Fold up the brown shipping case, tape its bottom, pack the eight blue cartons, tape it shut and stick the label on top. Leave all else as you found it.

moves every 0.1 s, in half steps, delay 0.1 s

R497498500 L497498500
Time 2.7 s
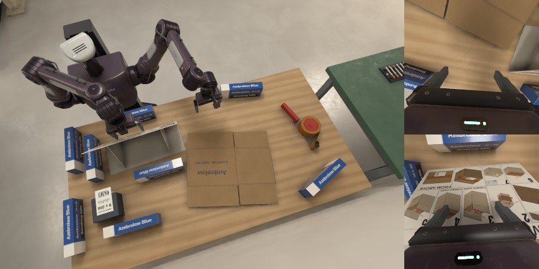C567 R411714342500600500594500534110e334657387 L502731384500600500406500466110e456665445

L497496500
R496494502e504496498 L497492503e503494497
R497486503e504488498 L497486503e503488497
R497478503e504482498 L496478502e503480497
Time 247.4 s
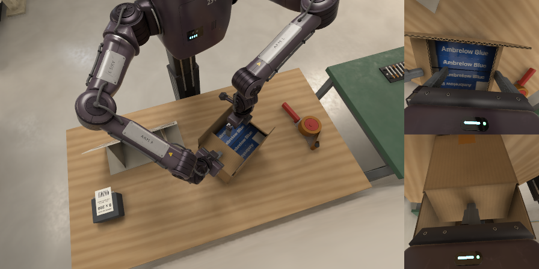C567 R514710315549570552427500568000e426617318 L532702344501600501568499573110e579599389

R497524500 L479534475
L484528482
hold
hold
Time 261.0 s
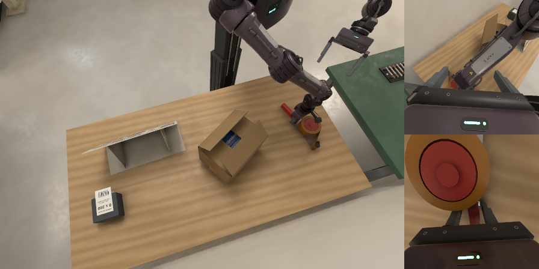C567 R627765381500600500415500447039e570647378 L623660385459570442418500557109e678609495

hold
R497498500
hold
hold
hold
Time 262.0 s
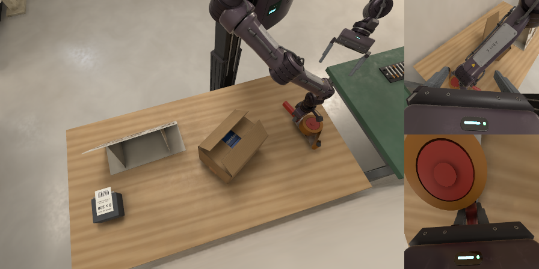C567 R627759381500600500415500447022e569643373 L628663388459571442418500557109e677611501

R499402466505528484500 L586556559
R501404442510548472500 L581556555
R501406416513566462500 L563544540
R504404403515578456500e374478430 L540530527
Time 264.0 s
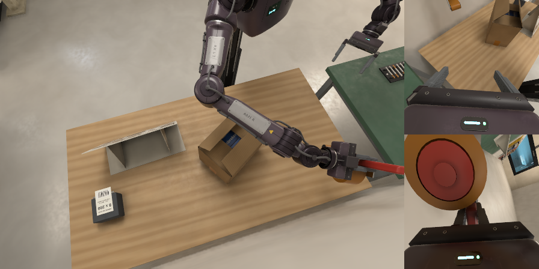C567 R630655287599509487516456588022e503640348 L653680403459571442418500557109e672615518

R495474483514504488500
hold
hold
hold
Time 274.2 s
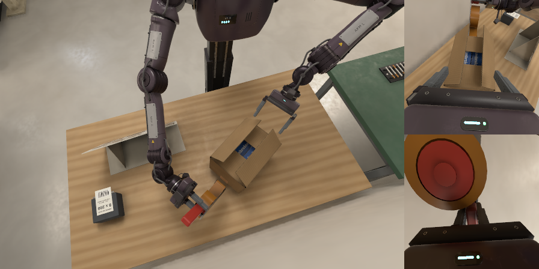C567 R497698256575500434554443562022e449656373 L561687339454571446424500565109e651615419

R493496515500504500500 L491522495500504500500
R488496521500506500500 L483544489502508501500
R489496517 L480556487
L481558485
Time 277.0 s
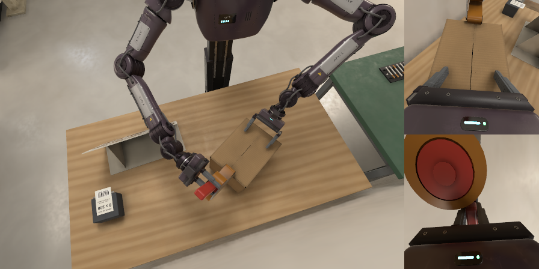C567 R508676273573500432560452564022e425654387 L555714333451569447427500568109e643626406

R539500541487498513500
R558496562482498519500 L508518506
R574494577478500521500 L517500498507502495500
R582494586476500524500 L530484485507504495500
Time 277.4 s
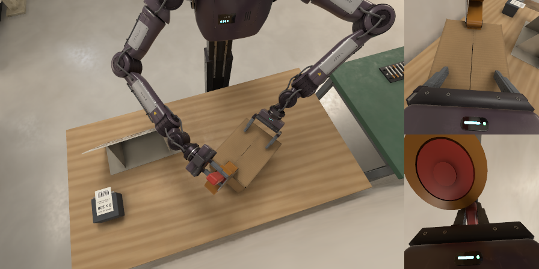C567 R517673282574500432563466569022e423654389 L555714333451570448427500568109e643626406

R577486586472500529500e496502505 L546480455505508494500
R576488587472500529500e503502500 L561486431508516491500
R573494585473498527500 L566494425510518490500
R570500579476498524500 L561498428509516492500
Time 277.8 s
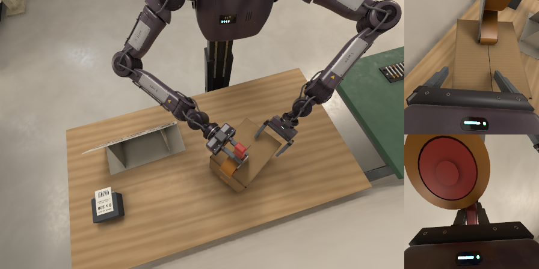C567 R534668300573499432568492573023e422655391 L566711321451575456433500574109e643622404

R567504577476500524500 L547508445505512494500
R567508577477500522500 L533520465504508495500
R567514577478498524500 L518530484
R568516578478498524500 L508532493
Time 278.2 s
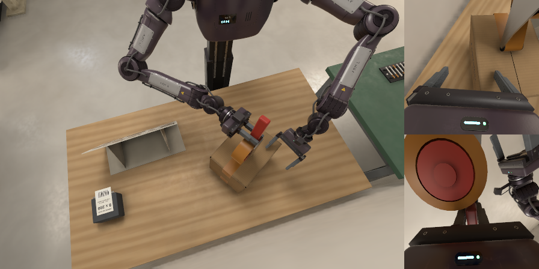C567 R548666315573498432567516572022e426660392 L575714311450579463440499580110e638621397

R571520581478500524500e548534495 L505530497
R574524577477500525500
R580530580472500529500
R585536586471500530500
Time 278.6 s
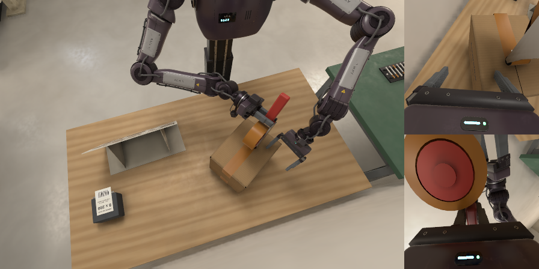C567 R563668333573499432562543565022e436666391 L575714310448578465440496580110e636623396

R587542590471498530500 L507526498495498491500
R584544591472498529500e586538515
R581548588472500529500e587534519 Le495502496
R577550583472500529500e587530526
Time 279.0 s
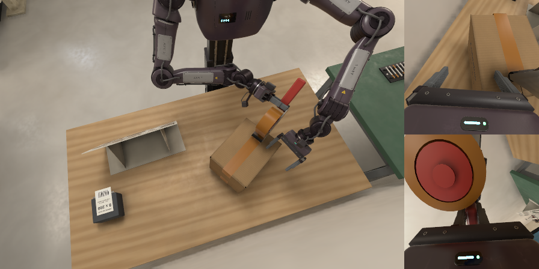C567 R581676352573499432548572550022e453676393 L575715310447578466441495580110e636623396

R564542570476500524500e573522528
R552532557482500519500e560514525 L505526497
R540524545486500514500
R535524539487498513500
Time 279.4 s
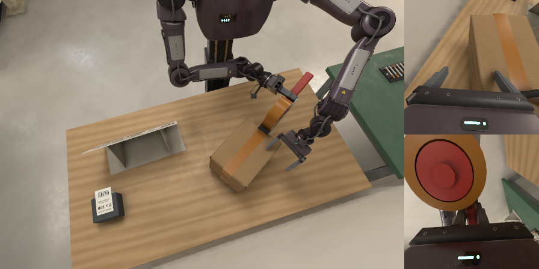C567 R595684366573499432533588535022e470680398 L575715310447578466441495580110e635622395

R531528532487500513500
R526536529487500513500
R516540518487500513500
R505542507488500511500
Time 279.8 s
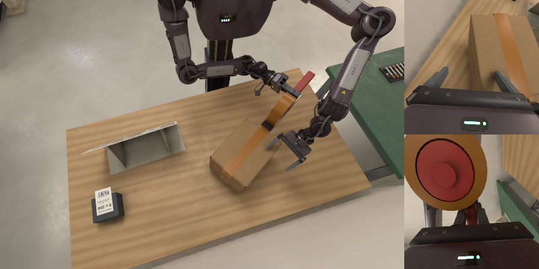C567 R601691373573500432525593527022e478682404 L575715310447578466441494580110e635622395

R497536497491500508500
R492528491493500505500
R492514491495498503500
hold
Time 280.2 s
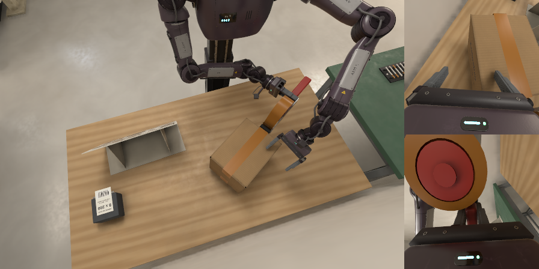C567 R601699373573500432521595522022e480683405 L575715310447578466441494580110e635622395

R498498499499500502500
hold
R498498499
hold
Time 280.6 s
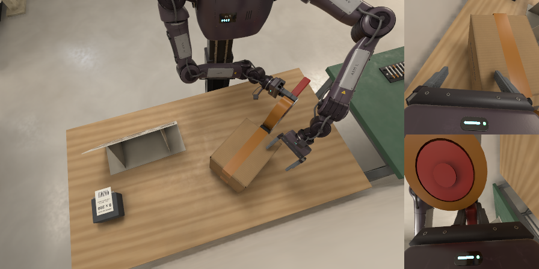C567 R601699373574500432520596521022e479682405 L575715310447578466441495580110e635622395

R498498496497500503500
R498500493
R496502492
R493502492
hold
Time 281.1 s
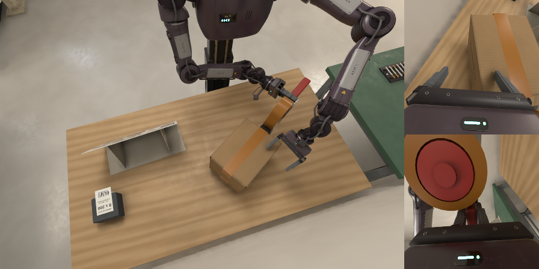C567 R601699372574500433519596521022e479682404 L575715310447578466441495580110e635622395

L507526498
hold
R495502493
R492516491
R490530487495502503500
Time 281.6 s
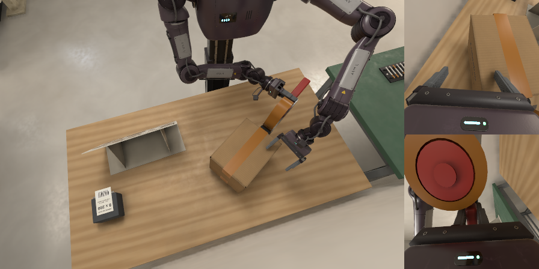C567 R601700372574500433520596522022e479682404 L575715310447578466441495580110e635622395

R492540488493502505500e510500503
R492546491e513500506
R492546491495502506500
R492536491496502505500
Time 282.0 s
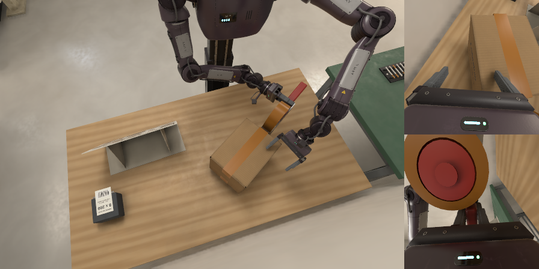C567 R601709372574500433519596521022e480683406 L575715310447577466441495580110e635622395

R490494487508502493500
R487448484522502479500
R482414481535502466500
R479396478543500460500e457498480
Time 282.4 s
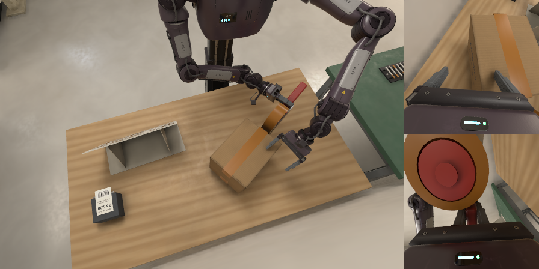C567 R599704370573500432530590533022e478683407 L575715310447578466441494580110e635622395

R476382473543500460500e458494476
R476374473539500462500e465492480
R476374473536500465500e474494484
R476380473531500468500e483494486
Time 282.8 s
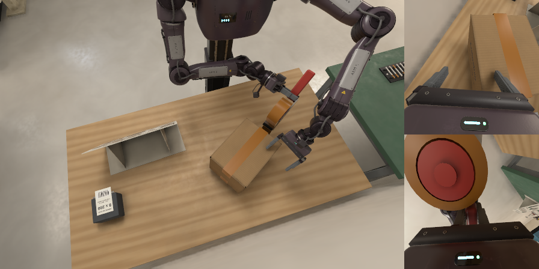C567 R594678364573500432553561558022e469682403 L575715310447578466441495580110e635622395

R478400477526500474500e489494488
R482426481519500479500e493496492
R489460488510500488500e498498496
Re500500497
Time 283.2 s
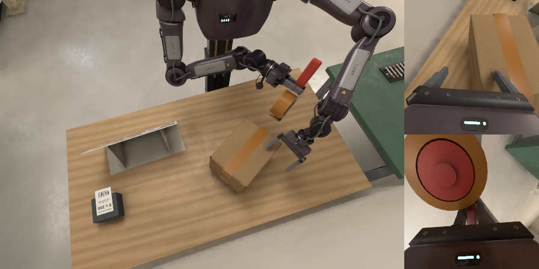C567 R590659360573500432563539568022e467681400 L575715310447578466441495580110e635622395

hold
R498500499499500502500
hold
R495498496 L507522498
R479500478501500498500 L507498498
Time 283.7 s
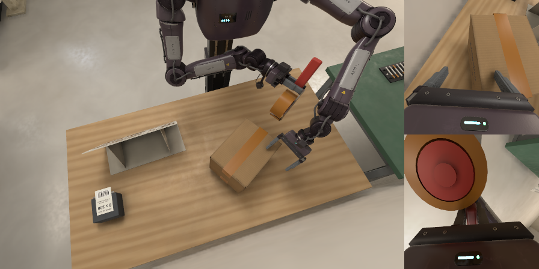C567 R589659360573500432563538568022e466681400 L575715310447578466441495580110e636622395

R460500457504500495500 L505472497
R438498437505500494500 L501452498
R420496428506500492500 L496446505
R411496423506500492500e406456473 L494466508
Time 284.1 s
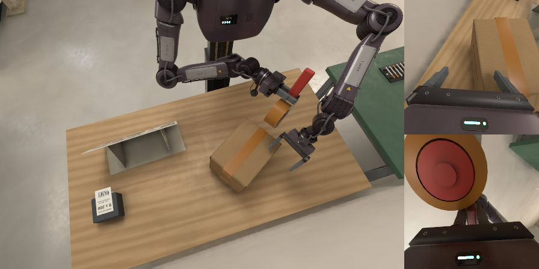C567 R580659348573500432564532569022e457679398 L577708309450579464440498580109e638619397

R410498417508500493500
R412500411509500492500
R416500409510500490500
R415498411512500489500
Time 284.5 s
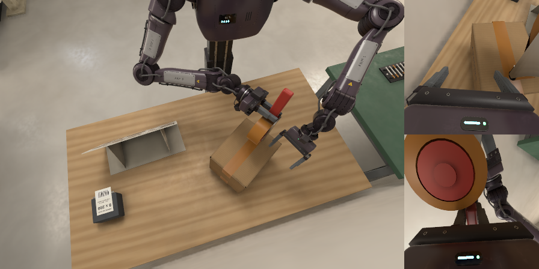C567 R561660329574500432566523572022e437669394 L576705310451579463440500580109e639617398

R414496413512500489500
R414496413513502487500e455456492
R415494414514502486500
R418494416514502486500
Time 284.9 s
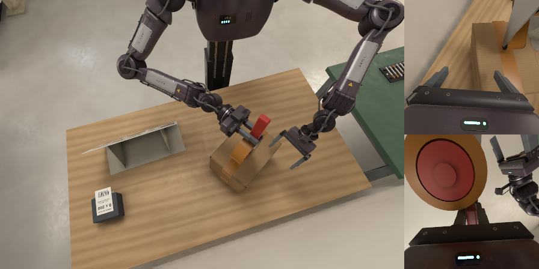C567 R542660309574500432567508573022e425659393 L576706310451579463440500580109e639617398

R423494423514500488500
R441496440510500490500 L500498503
R460494460505502494500
R480498484
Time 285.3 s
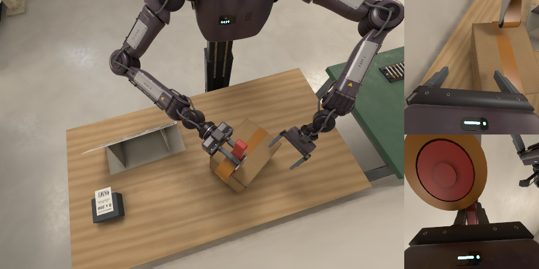C567 R528659293574500432567495574022e420654392 L576706310451579463440500580109e639617398

R494496498500500500500
hold
R502496504500500500500
hold
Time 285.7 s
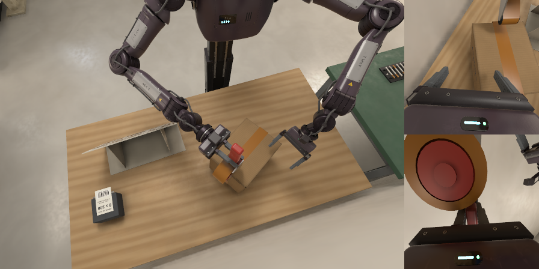C567 R526659292574500432568494573022e420653392 L576705310451579463440500580109e639617398

B500503507
B500508520
B500513535
B500518548
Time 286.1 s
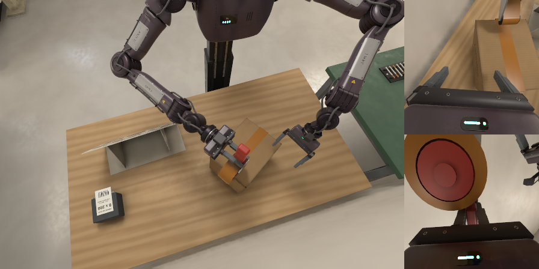C567 R533659292576500435565493576022e423653390 L582705312453579461436500577109e642617401

R512496507500500500500 B499523558
B499526565
B499528570
B499528572
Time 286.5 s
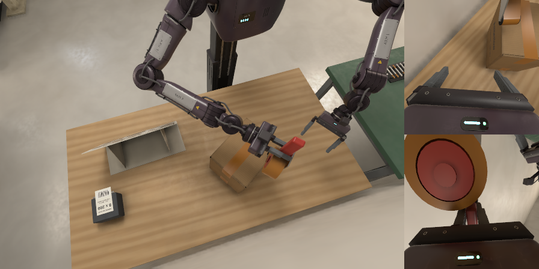C567 R575659299587500450550493587022e445654376 L619706328460579453423499564109e659617425

B499527571
B499525566
B499523559
B499519550
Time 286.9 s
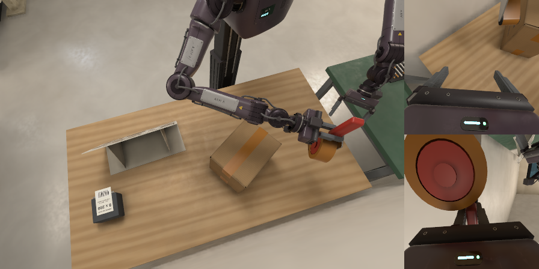C567 R618659317595500470530493595022e475653363 L655706353471579446412499547109e674617457

B500514537
B500509523
B500504509
hold
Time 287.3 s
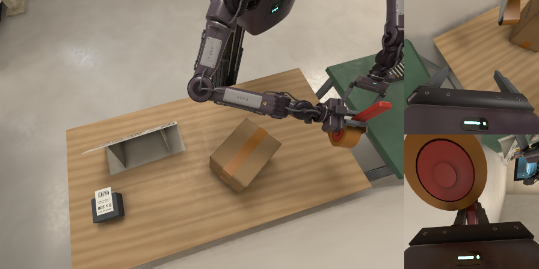C567 R637659328598500479521493598022e493653360 L671706369476579443407499538109e679617476

hold
hold
hold
hold
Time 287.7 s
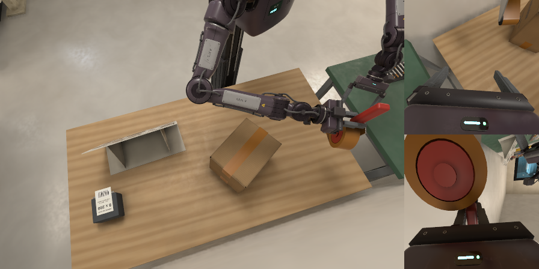C567 R636659327598500479521493598022e494653360 L669705367477579444407500538109e679617476

R501518518486494512500
R498542532471488526500
R493568543459480539500
R493588553447474550500
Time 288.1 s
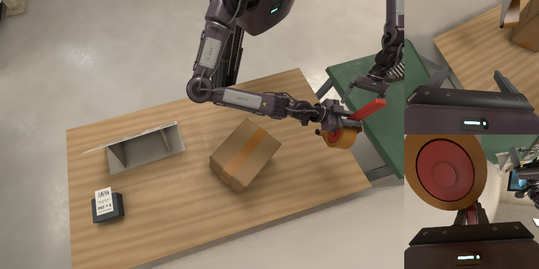C567 R636666332598511484515510598022e493652359 L670706368476579443407500538109e679617476

R493602563438470558500
R493608566434466563500 L499498502
R492612568434464563500
R490612566435460561500e569492478
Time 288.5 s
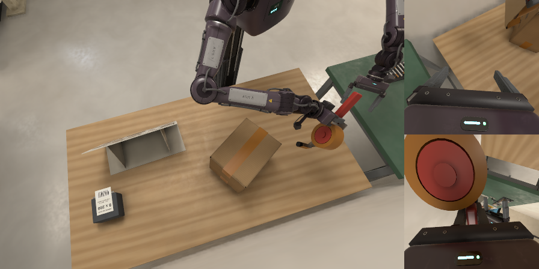C567 R635689345588548493478552583022e497647355 L670706368477579443407500538109e679617476

R488612570441450560500e583492480
R486610568448440558500e598496487
R485608570459432557500e609498495
R483606569469426555500e621494503
